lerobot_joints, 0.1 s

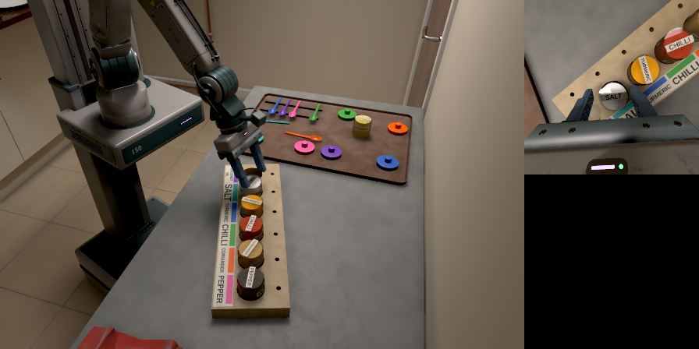R joints 21 24 19 119 -15 16 5, 572 -29 87, 38 3 -93, 7 -100 0, 59. Torso joints 505. Base. Camera 1032 -592 679, -47 61 -63, 80 60 -1
{"j1.pos": 20.6, "j2.pos": 24.4, "j3.pos": 18.8, "j4.pos": 119.1, "j5.pos": -15.5, "j6.pos": 16.1, "j7.pos": 5.4, "grip.pos": 54, "t1.pos": 504.6, "forward.pos": 0.0, "left.pos": 0.0, "turn_left.pos": 0.0}

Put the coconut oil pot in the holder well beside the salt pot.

{"j1.pos": 20.8, "j2.pos": 20.3, "j3.pos": 22.8, "j4.pos": 115.0, "j5.pos": -12.7, "j6.pos": 25.4, "j7.pos": 4.5, "grip.pos": 63, "t1.pos": 504.5, "forward.pos": 0.0, "left.pos": 0.0, "turn_left.pos": 0.0}
